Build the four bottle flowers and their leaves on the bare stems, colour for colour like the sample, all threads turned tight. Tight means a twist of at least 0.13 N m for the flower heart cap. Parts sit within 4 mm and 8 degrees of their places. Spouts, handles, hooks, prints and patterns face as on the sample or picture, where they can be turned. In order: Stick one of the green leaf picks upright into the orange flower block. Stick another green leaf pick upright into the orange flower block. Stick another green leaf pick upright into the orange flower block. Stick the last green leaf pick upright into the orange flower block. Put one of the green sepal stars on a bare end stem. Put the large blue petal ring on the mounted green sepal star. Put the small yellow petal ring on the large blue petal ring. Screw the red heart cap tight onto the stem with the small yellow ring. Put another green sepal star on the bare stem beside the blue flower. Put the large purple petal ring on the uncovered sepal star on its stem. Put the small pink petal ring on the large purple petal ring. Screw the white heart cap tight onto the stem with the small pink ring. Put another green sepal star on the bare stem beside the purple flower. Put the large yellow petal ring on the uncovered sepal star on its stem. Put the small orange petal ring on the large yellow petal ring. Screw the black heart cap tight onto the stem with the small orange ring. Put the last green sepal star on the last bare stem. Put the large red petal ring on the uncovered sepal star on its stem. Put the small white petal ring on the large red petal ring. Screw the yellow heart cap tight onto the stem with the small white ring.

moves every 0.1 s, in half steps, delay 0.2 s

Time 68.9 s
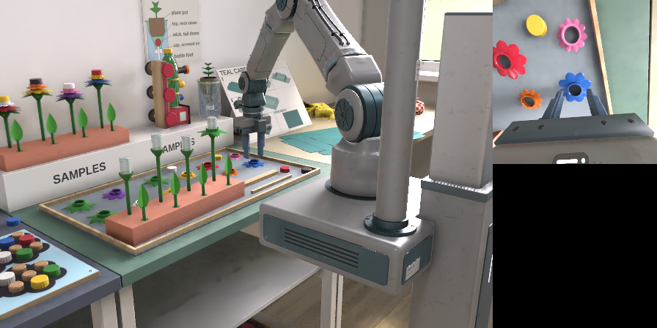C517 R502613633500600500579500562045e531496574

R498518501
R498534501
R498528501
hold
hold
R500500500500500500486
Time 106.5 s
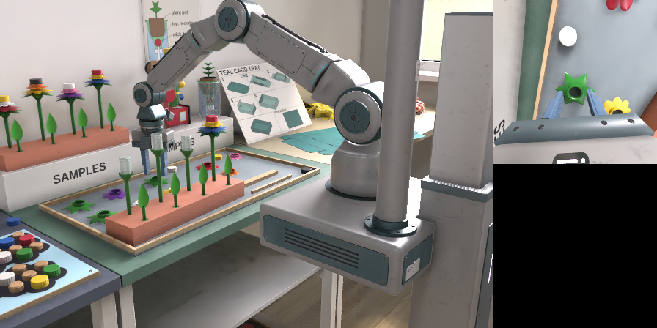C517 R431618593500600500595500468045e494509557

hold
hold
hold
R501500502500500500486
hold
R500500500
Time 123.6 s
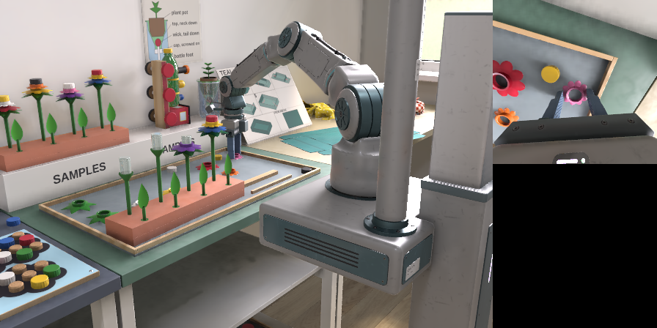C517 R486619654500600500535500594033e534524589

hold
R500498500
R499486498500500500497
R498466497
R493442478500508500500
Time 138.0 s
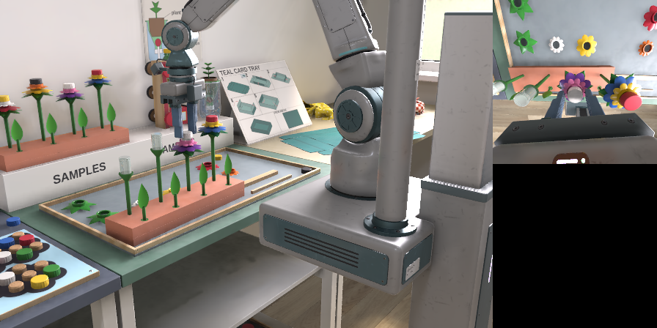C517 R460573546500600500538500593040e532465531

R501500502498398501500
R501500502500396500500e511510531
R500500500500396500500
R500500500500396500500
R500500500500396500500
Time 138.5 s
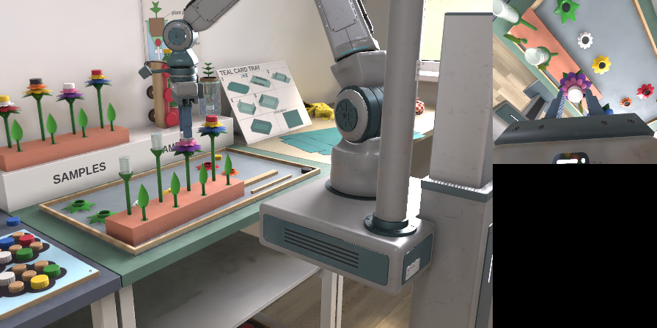C517 R460573546500600500453500588040e534467538

R500500500497396499500
R498500501497396499500
R500500500500396500500e512520545
R502500499500396500500
R501500502498396501500
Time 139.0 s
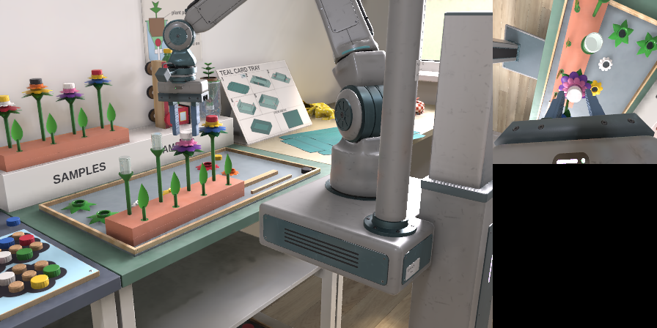C517 R460573546500600500400500509040e537471548

R498500501498406501500
R500500500500422500500
R502500499500452500500
hold
R500500500500498500500
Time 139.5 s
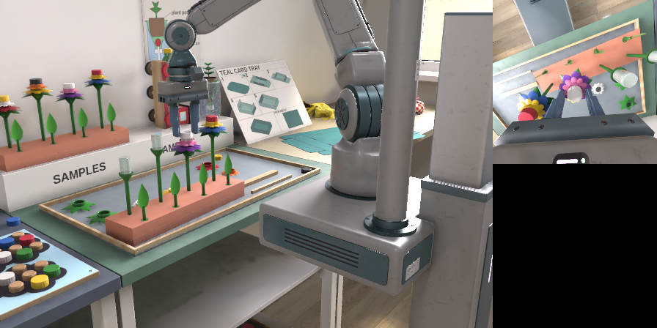C517 R460573547500600500422500437040e539477557

R500500500500500500484
hold
R500500500
hold
hold
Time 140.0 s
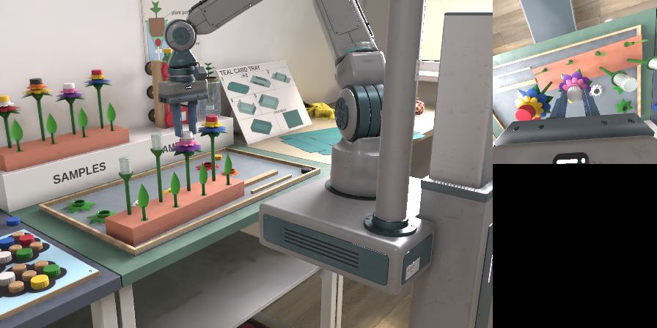C517 R460573546500600500423500436029e539477558

R500500500500500500493
R500500500500500500504
hold
R500500500500502500500
R500500500500526500500
R500500500500554500500
R500500500500578500500
R500500500500594500500
R500500500502600499500
R500500500502602499500
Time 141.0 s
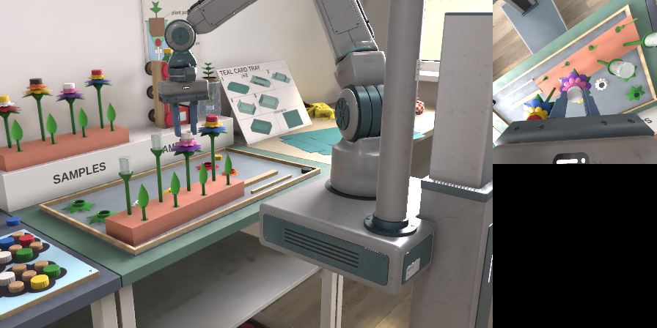C517 R460573546500600499403500477029e538473550

R500500500502602499500e490484466
R500502500502602499500
R500502500502602499500
R500500500502602499500
R500500500502602499500
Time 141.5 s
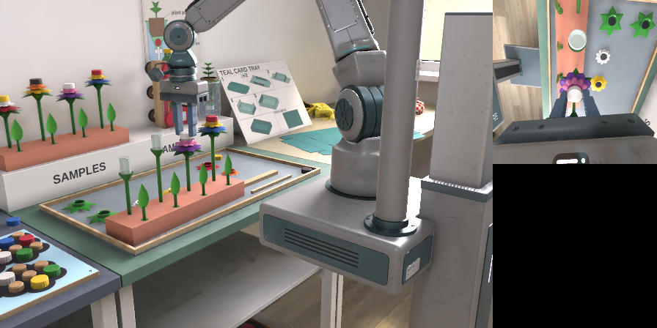C517 R460573547500600499426500567029e535468540

R500502500502602499500
R500502500502602499500
R500502500503602501500
R500502500503602501500
R500502500502602499500
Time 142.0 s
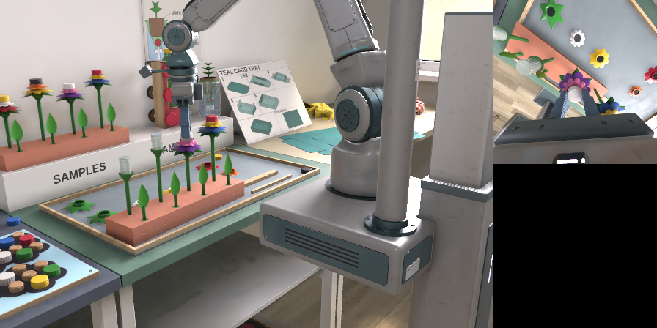C517 R460573546500600500514500599029e532466532

R500502500502602499500e493498485
R500500500502602499500
R500500500502602499500
R500500500502602499500
R500500500502604499500
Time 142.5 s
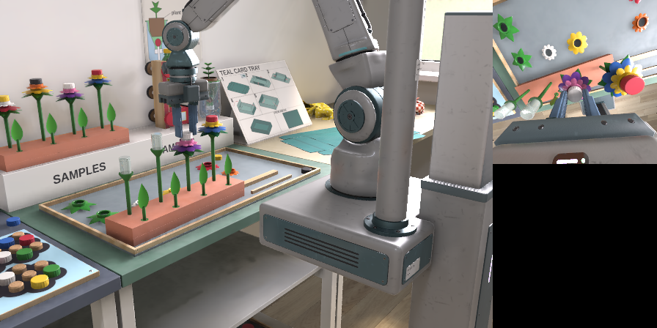C517 R460574546499600500589501545029e530465527

R500500500502602499500
R500502500501602497500
R500502500501602497500
R500500500502602499500
R500500500502602499500
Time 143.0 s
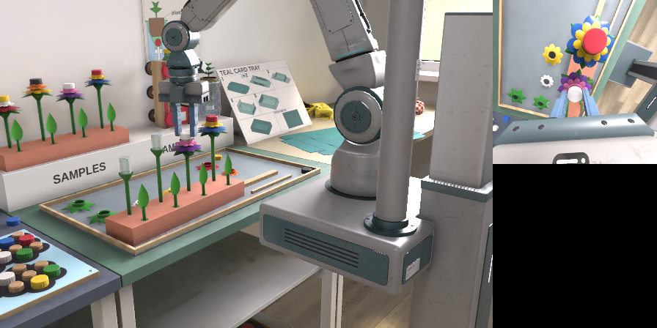C517 R460574546500600500587500451029e528464522

R500500500500604500500
R500500500500602500500
R500500500502592499500e497500495
R500500500502578499500
R500500500500548500500
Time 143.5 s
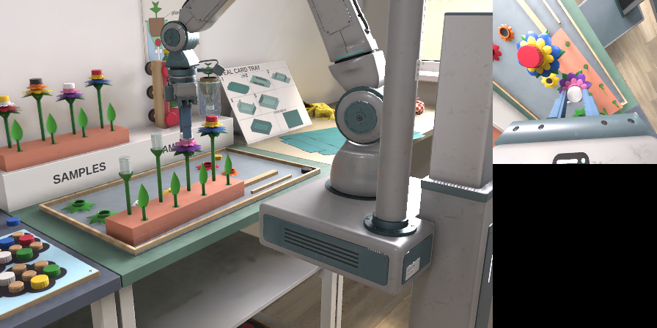C517 R460574547500600500511500401029e526464519

R500500500500518500500
hold
hold
R500500500500500500510
R500500500500500500508
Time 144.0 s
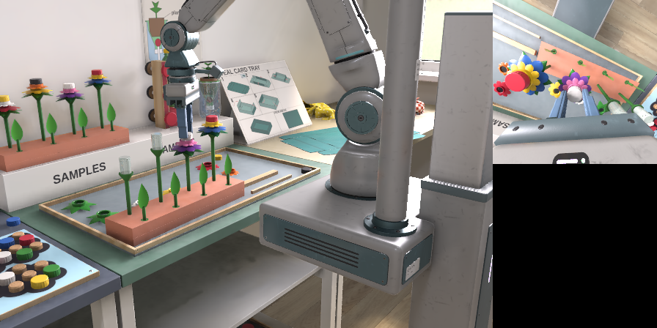C517 R460574547500600500481500402029e526464519

hold
hold
R502500499500488500500
R500500500500460500500
R500500500500432500500
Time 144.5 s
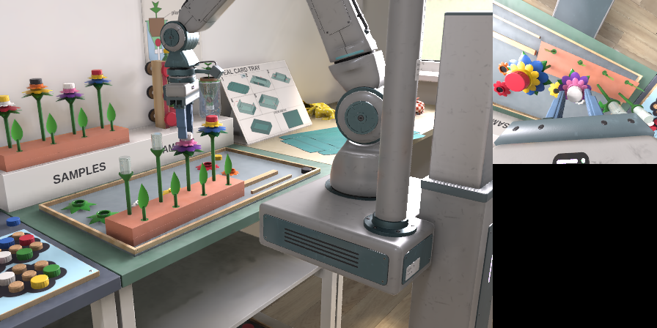C517 R460574546500600500484500401037e526464519

R500500500500412500500
R501500502498400501500
R501500502498394501500
R500500500500392500500
R499500498500392500500
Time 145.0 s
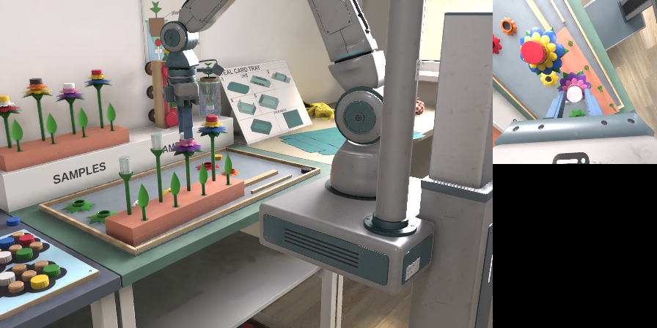C517 R460574547500600500554500416037e528464522

R500500500497394499500
R501500502497394499500
R500500500498394501500
R500500500500392500500e510502522
R500500500500392500500
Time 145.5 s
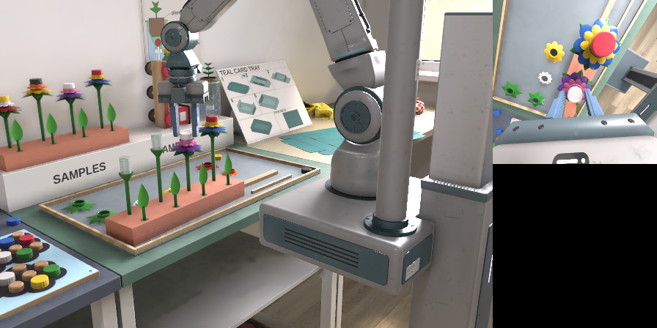C517 R460574547500600500600500501037e529464525

R501500502498394501500
R500500500498394501500
R500500500500394500500
R500500500500394500500
R500500500500394500500e510508530
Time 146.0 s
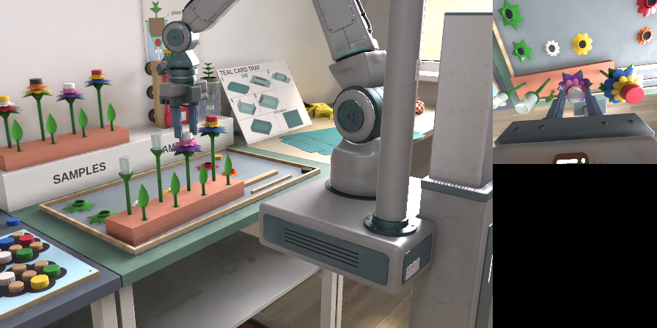C517 R460574547499600500552500586037e532465531

R500500500499394498500
R501500502497392499500
R500500500498392501500
R500498500500394500500
R500500500500394500500
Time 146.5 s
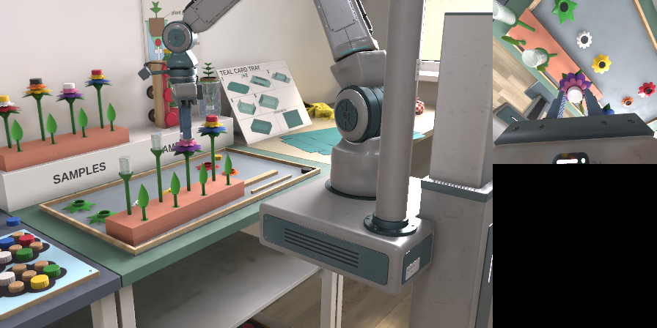C517 R460574547500600499455500589037e534468539

R500500500498394501500
R502500499498394501500e514520543
R500500500500394500500
R499500503500394500500
R500500500500394500500
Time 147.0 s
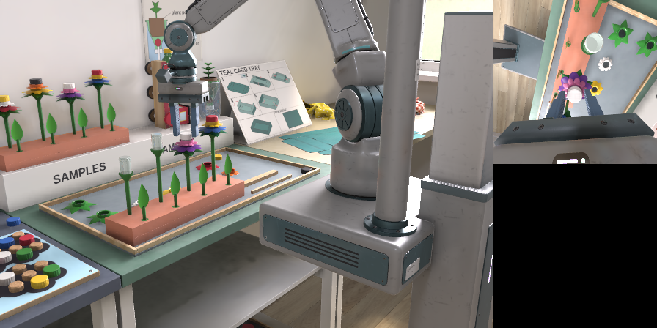C517 R460574546500600500400500499037e537472549

R502500499500392500500
R500500500499392498500
R500500500499400498500
R500502500498414501500e508534545
R500500500498436501500
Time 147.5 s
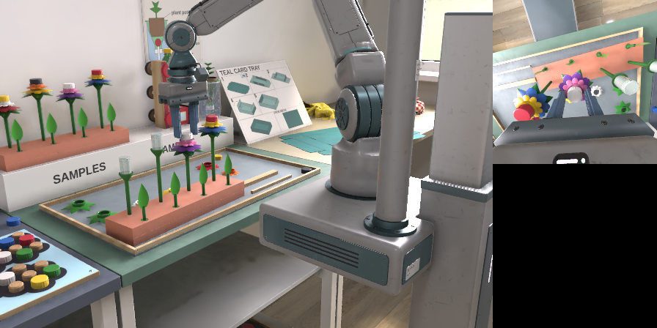C517 R460574546501600500447501415037e540480561

R501500502500468500500
hold
R499500498500500500500
R500500500500500500486
R500500500
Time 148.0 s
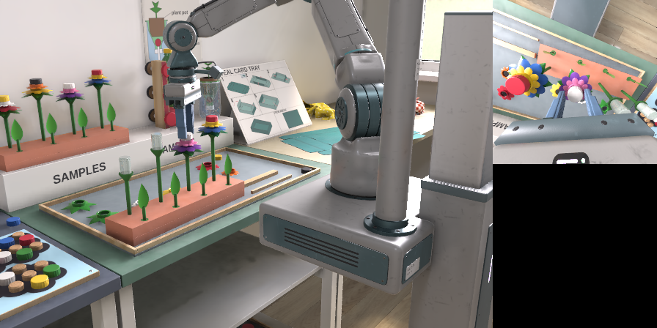C517 R460574546500600500474500403037e540483566

hold
hold
R500500500500500500493
R500500500500500500504
hold
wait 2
